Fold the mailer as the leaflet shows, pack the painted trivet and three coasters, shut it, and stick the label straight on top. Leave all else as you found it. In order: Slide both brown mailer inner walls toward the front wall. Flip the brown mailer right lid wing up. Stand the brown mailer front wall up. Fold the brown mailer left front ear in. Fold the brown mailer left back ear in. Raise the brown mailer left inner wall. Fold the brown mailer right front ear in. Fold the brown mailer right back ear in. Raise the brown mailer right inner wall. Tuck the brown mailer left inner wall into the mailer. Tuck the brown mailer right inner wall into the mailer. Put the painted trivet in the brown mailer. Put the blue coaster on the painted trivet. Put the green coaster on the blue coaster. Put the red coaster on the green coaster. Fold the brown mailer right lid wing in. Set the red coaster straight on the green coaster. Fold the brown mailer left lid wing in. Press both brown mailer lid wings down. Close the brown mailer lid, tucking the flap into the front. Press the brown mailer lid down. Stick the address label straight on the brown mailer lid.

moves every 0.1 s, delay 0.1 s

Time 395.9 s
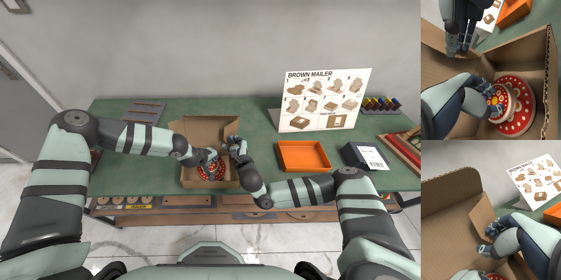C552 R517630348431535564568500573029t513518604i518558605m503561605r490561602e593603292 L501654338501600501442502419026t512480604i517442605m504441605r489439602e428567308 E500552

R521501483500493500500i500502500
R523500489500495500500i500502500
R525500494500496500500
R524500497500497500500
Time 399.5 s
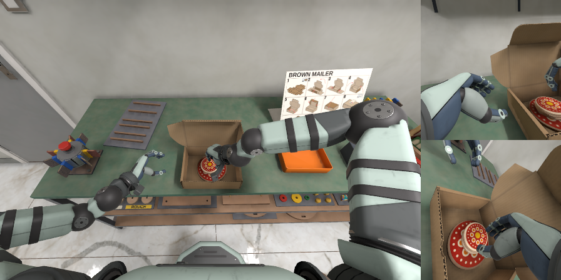C552 R502644334499600501444498583030t513518604i518560605m503561605r490561602e576559304 L454635329572558539524532409049t512491604i517431605m503430605r489430602e376583257 E500552

R498518502 L494498513492483479500
R501513499500500500500 L493497516492483480500
R501509498 L493497519493484482500
R501505499 L495499525496490488500
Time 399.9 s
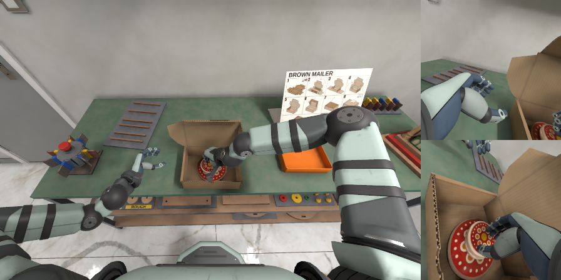C552 R500653336500600500444500583030t513518604i518560605m503561605r490561602e571565306 L451634335575540552553509416049t512491604i517431605m503430605r489430602e378585263 E500552

L499500531499497496500e506498514
L503500533500501500500
R501499499 L505501530500502501500
L504500518500502500500
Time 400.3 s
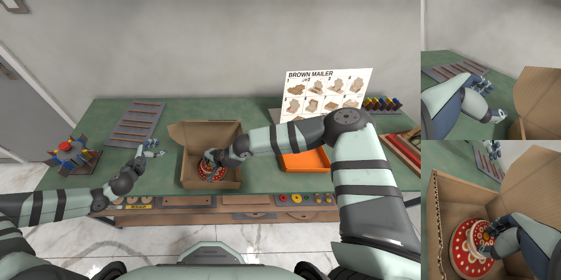C552 R500654336500600500444501583030t513518604i518560605m503561605r490561602e571566306 L450634348575534556560499420049t512491604i517431605m503430605r489430602e381585269 E500552

L502499505
hold
hold
hold
